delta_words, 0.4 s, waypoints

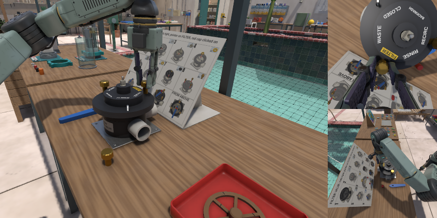R -50 187 564, -1 100 0, -94 0 35, 25. Camera 331, 1 45 89, 100 -3 0

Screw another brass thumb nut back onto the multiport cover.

R right 1 away 1 cw 52 tipright 1 close 6
